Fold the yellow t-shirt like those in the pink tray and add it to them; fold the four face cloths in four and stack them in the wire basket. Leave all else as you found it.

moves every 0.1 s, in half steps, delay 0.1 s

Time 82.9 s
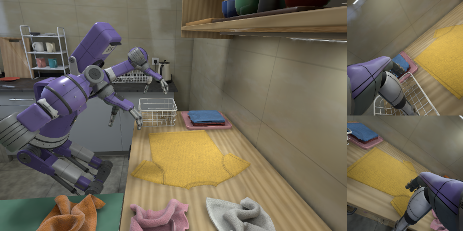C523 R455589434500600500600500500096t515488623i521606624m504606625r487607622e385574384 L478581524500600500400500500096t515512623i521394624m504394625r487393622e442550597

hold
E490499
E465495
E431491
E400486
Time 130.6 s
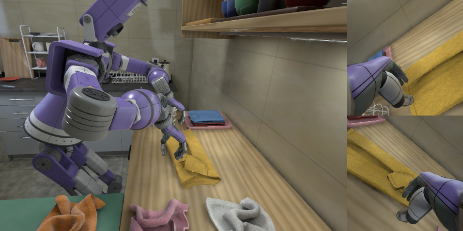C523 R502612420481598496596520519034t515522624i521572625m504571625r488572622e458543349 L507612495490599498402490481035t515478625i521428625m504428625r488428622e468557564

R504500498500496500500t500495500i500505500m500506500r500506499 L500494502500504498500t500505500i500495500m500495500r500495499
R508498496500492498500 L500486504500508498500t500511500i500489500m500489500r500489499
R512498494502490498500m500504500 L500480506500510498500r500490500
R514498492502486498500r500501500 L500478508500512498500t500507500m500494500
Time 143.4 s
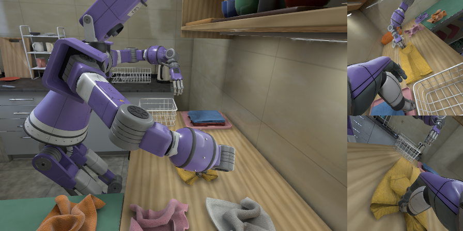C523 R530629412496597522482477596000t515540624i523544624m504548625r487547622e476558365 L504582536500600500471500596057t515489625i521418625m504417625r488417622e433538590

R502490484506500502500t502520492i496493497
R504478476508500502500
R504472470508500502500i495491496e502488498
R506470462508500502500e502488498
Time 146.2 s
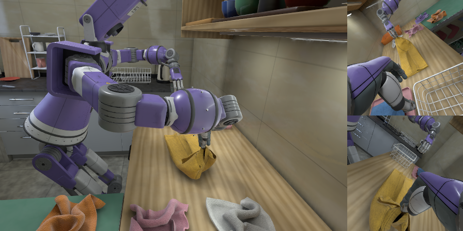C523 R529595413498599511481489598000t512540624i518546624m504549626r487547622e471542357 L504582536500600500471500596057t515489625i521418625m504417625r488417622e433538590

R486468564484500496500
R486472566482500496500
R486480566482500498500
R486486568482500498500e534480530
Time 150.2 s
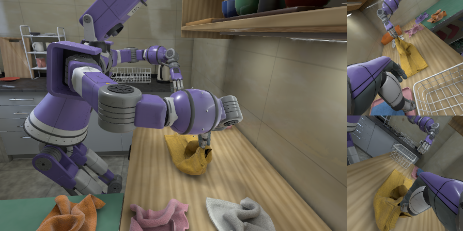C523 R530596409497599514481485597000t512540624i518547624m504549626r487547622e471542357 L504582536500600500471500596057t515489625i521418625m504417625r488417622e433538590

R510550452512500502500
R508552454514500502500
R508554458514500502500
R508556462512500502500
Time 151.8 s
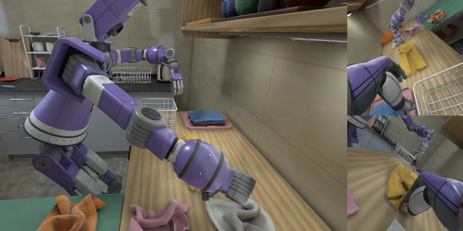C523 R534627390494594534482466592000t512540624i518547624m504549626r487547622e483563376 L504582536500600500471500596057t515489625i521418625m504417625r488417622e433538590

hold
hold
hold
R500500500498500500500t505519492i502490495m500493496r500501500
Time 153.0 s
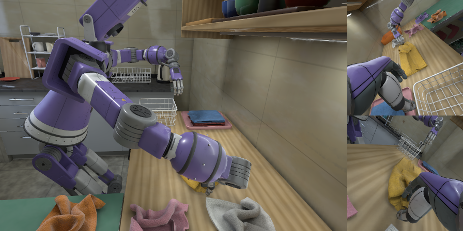C523 R534626391496598519481480596034t515522625i521571626m504572625r487572622e478558367 L504582536500600500471500596057t515489625i521418625m504417625r488417622e433538590

R498496504488500496500
R500498504490500498500
R500498502492500500500
R500490500492504500500
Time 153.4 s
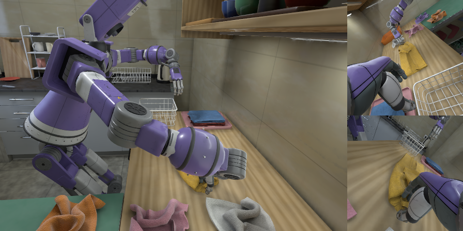C523 R533626391498599511481489598034t515522625i521571626m504572625r487572622e475555363 L504582536500600500471500596057t515489625i521418625m504417625r488417622e433538590

R498478498492508498500
R496464498488512498500
R494456498488514498500
R494450496490518498500e470464470
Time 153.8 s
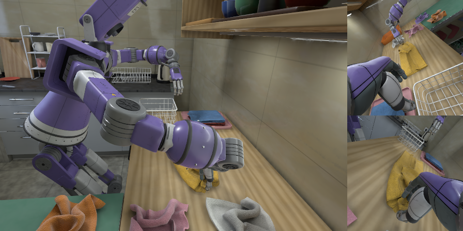C523 R533620391500600503488497599034t515522625i521571626m504572625r487572622e472551360 L504582536500600500471500596057t515489625i521418625m504417625r488417622e433538590

R494450496496522500500e470466472
R494450496500524500500
R494452494500524500500
R494450494500524500500
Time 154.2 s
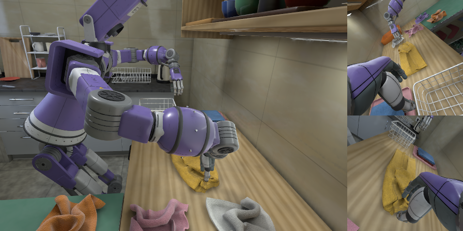C523 R532610390501600500503500600034t515522625i521571626m504572625r487572622e466545354 L504582536500600500471500596057t515489625i521418625m504417625r488417622e433538590

R494454496500524500500
R496462498502518500500
R496474498502512502500
R498486498500508502500
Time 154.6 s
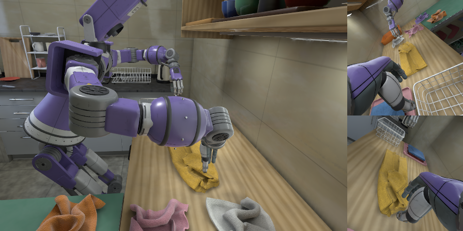C523 R530600389500600500520500598034t515522625i521571626m504572625r487572622e459541349 L504582536500600500471500596057t515489625i521418625m504417625r488417622e433538590

hold
hold
hold
B500499496
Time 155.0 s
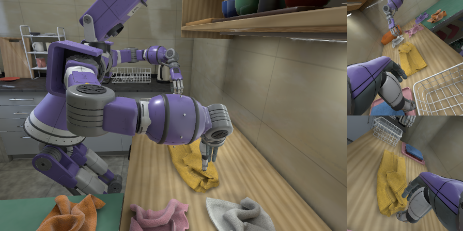C523 R530600389500600500521500598034t515522625i521571626m504572625r487572622e458541349 L504582536500600500471500596057t515489625i521418625m504417625r488417622e433538590

B500498486
B501496470
B501493455
B501491443
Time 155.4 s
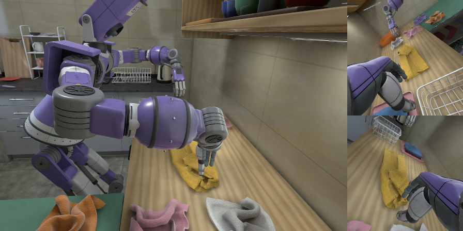C523 R524600378500600500529500596034t515522625i521571626m504572625r487572622e449541343 L510582526500600499478501598057t515489625i521418625m504417625r488417622e443538585

B502489434
B502489430
B502489429
B502489433
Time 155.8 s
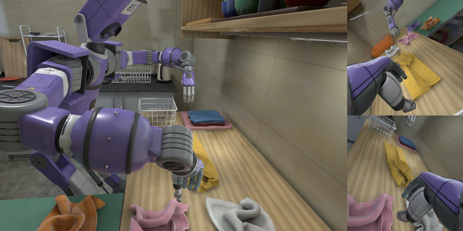C523 R506600350500600500547500588034t515522625i521571626m504572625r487572622e425541332 L521582498500600500499500600057t515489625i521418625m504417625r488417622e468538570

B501490438
B501492448
B501494462
L499500503500500500500 B501497478
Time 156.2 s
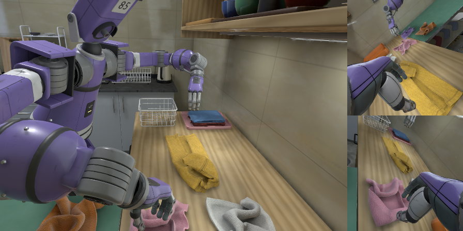C523 R488600332500600500560500580034t515522625i521571626m504572625r487572622e408541327 L526582477500600500513500599057t515489625i521418625m504417625r488417622e482538557

hold
L501500502
hold
hold
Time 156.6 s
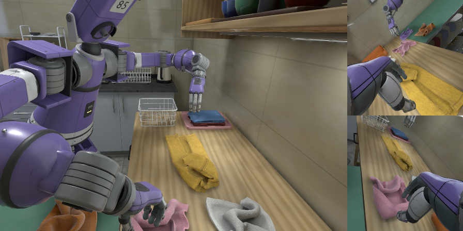C523 R485600330500600500562500579034t515522625i521571626m504572625r487572622e403541326 L526582474500600500516500599057t515489625i521418625m504417625r488417622e486538553

hold
R501500511500504500500 L497506490500496500500t500494500i500505500m500504500r500504500
R502500521500508500500 L494512478500490500500t500493500m500505500r500505500
R502500532500512500500 L490518467500484500500i500505500m500505500r500505500
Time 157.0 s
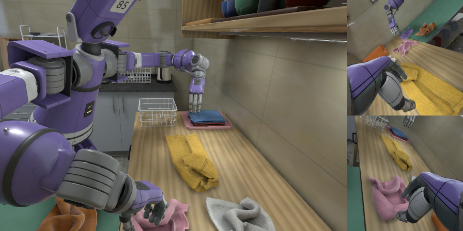C523 R486600332500600500563500578034t515522625i521571626m504572625r487572622e403541326 L526583473500600500514500599052t515487625i521420625m504419625r488419622e486538553

R505500542500516500500 L490526458500478500500t500496500i500505500m500505500r500505500
R509500554500520500500 L489534450500474500500t500496500i500505500m500505500r500505500
R509500560500524500500 L486538444500470500500t500497499i500501500m500501500
R510500562500526500500 L485542443500468500500t501490498i500505499m500502499
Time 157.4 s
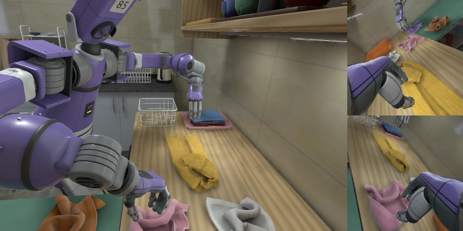C523 R487600341500600500572500569034t515522625i521571626m504572625r487572622e400540326 L524589463500600500497500600040t515481625i521426625m504426625r488425622e488540551

R509500560502524499500 L487542446500470500500t500498500i500501500m500501500
R510500562502524499500 L488544448499470498500t500493499i500505500m500503500
R510500562500524500500 L488546448499468498500t499504501i500498501m500500501e523514471
R511500564500522500500 L489546450498468501500
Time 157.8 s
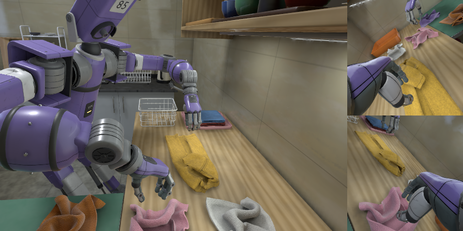C523 R489600356500600500585501553034t515522625i521571626m504572625r487572622e399540326 L520600450500600501471499596031t515474624i521429625m504428625r488426622e494544544

R515500566502522499500 L490548452498468501500
R516500568502522499500 L490552452499468498500t500502500
R517500565500520500500e538500499 L490554453499470498500
R516500559500518500500e540500500 L493552459500472500500
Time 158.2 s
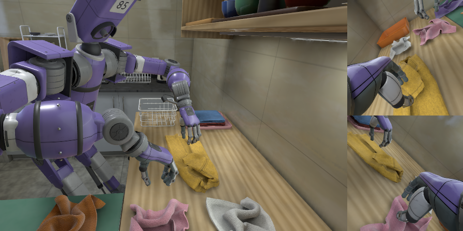C523 R492600369500600500591500541034t515522625i521571626m504572625r487572622e403541326 L518609441500600500452500588037t515479624i521427626m504427626r488426622e498549538

R515500553500516500500e539510503 L494550465500476500500
R511500541500512500500e533512504 L496540473499480498500
R508500530500510500500e526506503 L497528481499486498500
R503500516 L497516490500492500500
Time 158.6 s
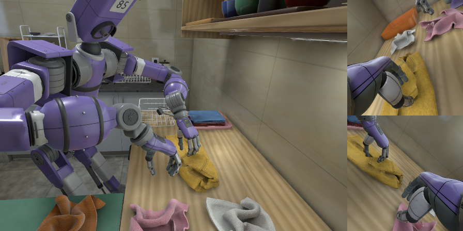C523 R495600379500600500595500530034t515522625i521571626m504572625r487572622e413543327 L517619434500600500438500578038t515479624i521427626m504427626r488426622e500559528

hold
hold
hold
L500506500
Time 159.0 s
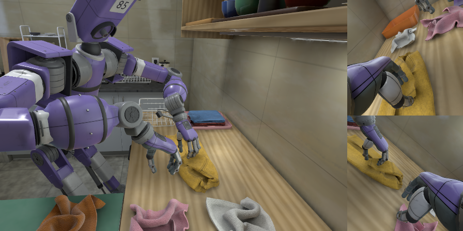C523 R495600380500600500596500529034t515522625i521571626m504572625r487572622e413543327 L517620433500600500437500577038t515479624i521427626m504427626r488426622e500560527

L500512500
L500518500
L500522500
L500522500
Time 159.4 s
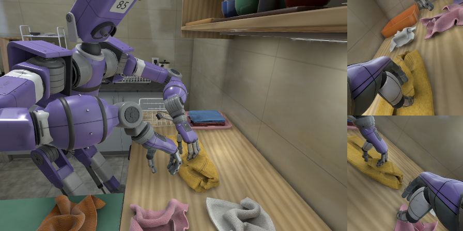C523 R495600380500600500596500529034t515522625i521571626m504572625r487572622e413543327 L517623433500600500437500578038t515479624i521427626m504427626r488426622e500562527

L499522498
L499518498
L502514499
L501508502
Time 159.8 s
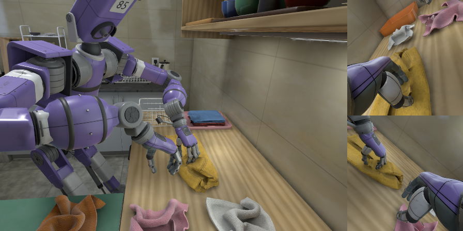C523 R495600380500600500596500529034t515522625i521571626m504572625r487572622e413543327 L517627433500600500437500578038t515479624i521427626m504427626r488426622e499563526

hold
hold
hold
hold
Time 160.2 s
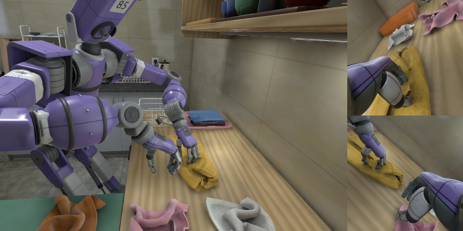C523 R495600380500600500596500529034t515522625i521571626m504572625r487572622e413543327 L517628433500600500437500578038t515479624i521427626m504427626r488426622e499564527

Li500501499
Lm500501499
hold
hold
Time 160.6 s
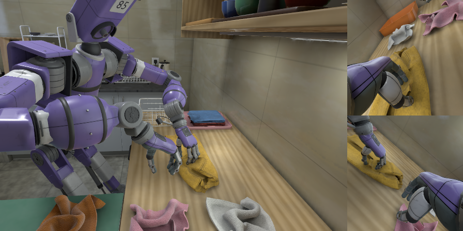C523 R495600380500600500596500529034t515522625i521571626m504572625r487572622e413543327 L517628433500600500437500578037t515479624i521427625m504427625r488426622e499564527

Li500499500r500501500
L502502499t500495500i500503501m500504501r500505500
Lr500505500
Li500504500m500504500r500506500
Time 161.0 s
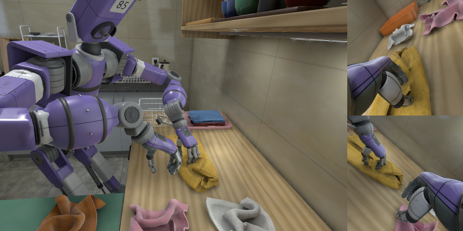C523 R495600380500600500596500529034t515522625i521571626m504572625r487572622e413543327 L517628433500600500437500578031t515476624i521429626m504430625r488430622e499564526

L500500500t500496500i500506500m500505500r500506500
Lt500496500i500506500m500505500r500506500
Lt500496500i500505500m500505500r500506500
Lt500496500i500506500m500505500r500506500
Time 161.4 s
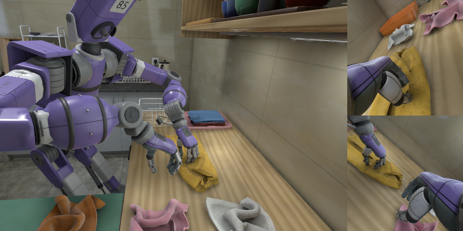C523 R495600380500600500596500530034t515522625i521571626m504572625r487572622e413543327 L517628433500600500437500578023t515472624i521435626m504435626r488436622e499564526

Lt500496500i500506500m500505500r500506500
Lt500496500i500506500m500505500r500506500
Lt500495500i500507500m500506500r500506500
Lt500495500i500507500m500506500r500506499
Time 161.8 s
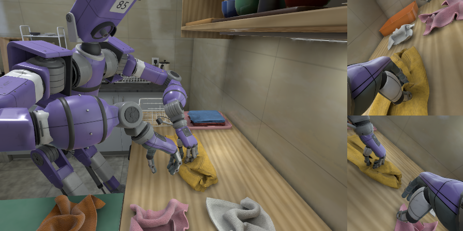C523 R495600380500600500596500530034t515522625i521571626m504572625r487572622e413543327 L517628433500600500437500578013t515468625i521441626m504440626r488444622e499564526

Lt500495500i500508500m500506500r500506499
Lt500494499i500508498m500506499r500505500
Lt500493499i500508497m500507499r500504500
Lt501496499m500506499r500503500
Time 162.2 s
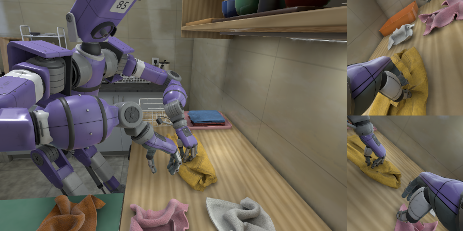C523 R495600380500600500596500530034t515522625i521571626m504572625r487572622e413543327 L517628433500600500437500578003t514466625i521450626m504447626r488451622e499564526

Lt501496499i500501500m500507499
Lt502486496i499506498m500504498
Lt503478493i499510496m501504497
Lt504473490i498513494m501506496
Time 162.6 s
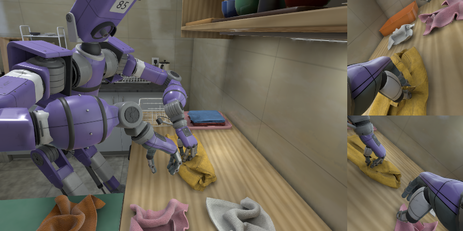C523 R495600380500600500596500530034t515522625i521571626m504572625r487572622e413543327 L517628433500600500437500578002t514467625i521451625m503450626r488453622e499564526

hold
Lt504475491
L502500499
L501500497
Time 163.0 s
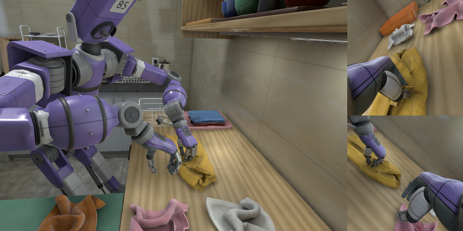C523 R495600380500600500596500530034t515522625i521571626m504572625r487572622e413543327 L517628433500600500437500578000t512465625i517450625m504450625r488453622e499564526

L503500496
hold
hold
L501502497
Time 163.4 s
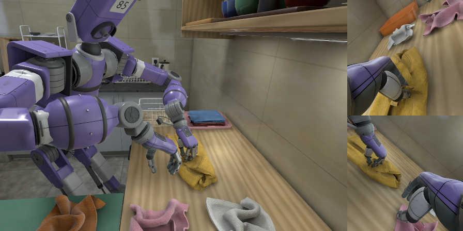C523 R495600380500600500596500530034t515522625i521571626m504572625r487572622e413543327 L518628433500600500437500578000t512465625i517450625m504450625r488453622e499564526

L503502496
hold
L502500499
L502500499
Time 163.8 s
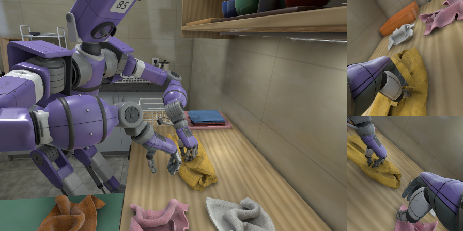C523 R495600380500600500596500530034t515522625i521571626m504572625r487572622e413543327 L518628432500600500437500578000t512465625i517450625m504450625r488453622e499564526

hold
hold
hold
hold
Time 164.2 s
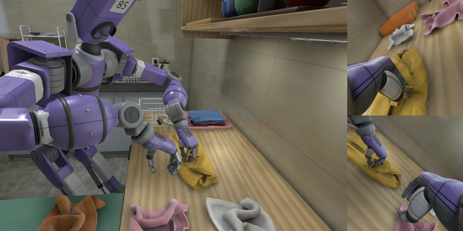C523 R495600380500600500596500530034t515522625i521571626m504572625r487572622e413543327 L518628432500600500437500578000t512465625i517450625m504450625r488453622e499564525

L501490497500498500500
L505478496500496500500
L510466493500492500500
L515456490500488500500
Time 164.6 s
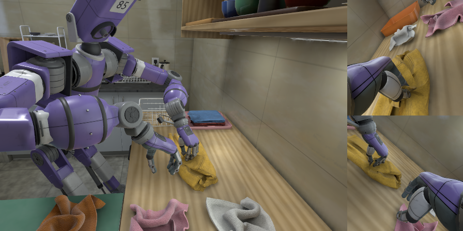C523 R495600380500600500596500530034t515522625i521571626m504572625r487572622e413543327 L519625432500600500435500576000t512464625i517450625m504450625r488453622e500563525

L519452489500484500500e514478484
L523452489500482500500e515476481
L528454489500480500500
L530458489500478500500
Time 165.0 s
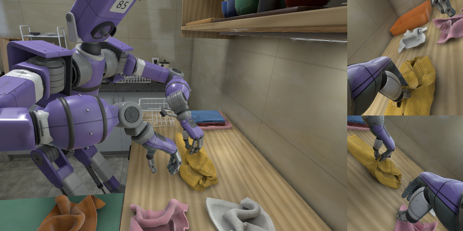C523 R495600380500600500596500529034t515522625i521571626m504572625r487572622e413543327 L523615429500600500427500568000t512464625i517450625m504450625r488453622e503559522

L534460488500478500500
L537466489502480499500
L531474491502484499500
L522482494500488500500
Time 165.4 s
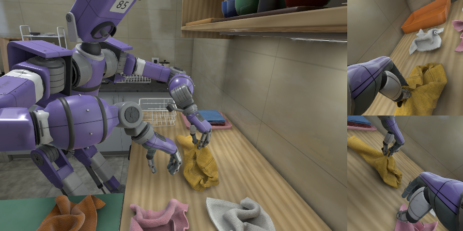C523 R495600380500600500596500529034t515522625i521571626m504572625r487572622e413543327 L531607427500600500417500556000t512464625i517450625m504450625r488453622e505556517

L512490497
hold
hold
hold
